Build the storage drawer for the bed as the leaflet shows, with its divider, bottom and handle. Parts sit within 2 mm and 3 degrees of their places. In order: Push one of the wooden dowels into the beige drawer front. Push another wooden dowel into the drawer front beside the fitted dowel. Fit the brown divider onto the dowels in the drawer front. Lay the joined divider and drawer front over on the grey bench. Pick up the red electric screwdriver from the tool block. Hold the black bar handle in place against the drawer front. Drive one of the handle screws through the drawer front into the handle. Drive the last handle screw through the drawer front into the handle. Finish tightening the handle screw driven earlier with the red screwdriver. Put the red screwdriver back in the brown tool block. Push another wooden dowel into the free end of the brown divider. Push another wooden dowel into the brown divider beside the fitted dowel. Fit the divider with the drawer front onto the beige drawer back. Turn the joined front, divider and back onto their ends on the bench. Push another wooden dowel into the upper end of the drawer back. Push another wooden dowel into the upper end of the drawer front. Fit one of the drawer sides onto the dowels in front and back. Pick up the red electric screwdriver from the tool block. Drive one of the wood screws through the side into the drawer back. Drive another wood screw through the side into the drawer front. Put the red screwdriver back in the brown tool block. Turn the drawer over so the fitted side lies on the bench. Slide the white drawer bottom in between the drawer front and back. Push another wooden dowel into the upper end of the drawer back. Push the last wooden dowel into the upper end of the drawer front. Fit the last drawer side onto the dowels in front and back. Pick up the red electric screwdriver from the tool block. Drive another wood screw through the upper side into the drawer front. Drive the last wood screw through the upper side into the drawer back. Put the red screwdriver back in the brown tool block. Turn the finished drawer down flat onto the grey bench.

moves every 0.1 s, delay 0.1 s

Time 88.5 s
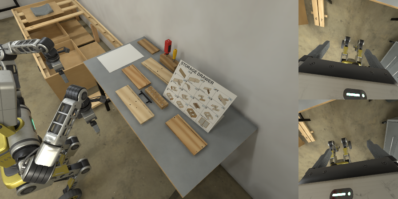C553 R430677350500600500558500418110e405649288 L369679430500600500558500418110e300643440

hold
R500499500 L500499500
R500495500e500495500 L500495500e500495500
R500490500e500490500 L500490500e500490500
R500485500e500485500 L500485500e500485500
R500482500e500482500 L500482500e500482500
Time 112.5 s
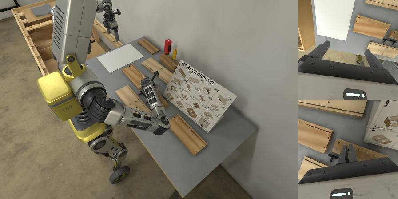C553 R504725446519582554595499469006e514682347 L434673522500600500560500420110e364624504

R444499474500476500500
R447512474499477501500
R454521477499481502500
R469524484500487502500
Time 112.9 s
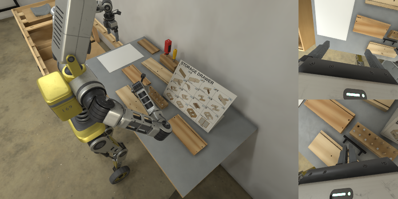C553 R481727436501583556600498502006e513682340 L434673522500600500560500420110e364624504

R483522491500493501500
R493517496
R498511499
hold
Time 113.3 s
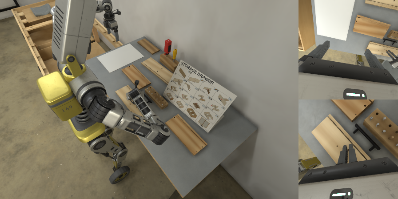C553 R475735432494583556599500511006e511685337 L434673522500600500560500420110e364624504

R500501500
hold
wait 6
R500502500
R501504500
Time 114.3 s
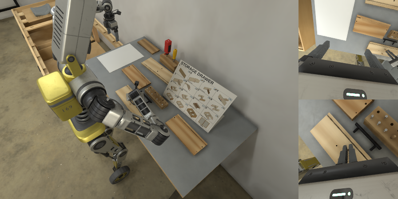C553 R475735432494582556599500511006e511685337 L434673522500600500560500420110e364624504

R501507499
R500509499499500499500
R500510499
R500510500
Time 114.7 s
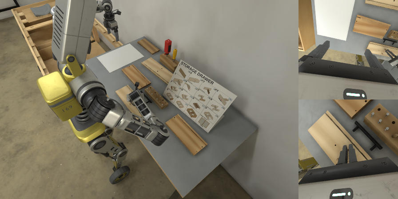C553 R475738432495583556599499511006e510686338 L434673522500600500560500420110e364624504

R500512499
R501513499
R501513499
R501513499
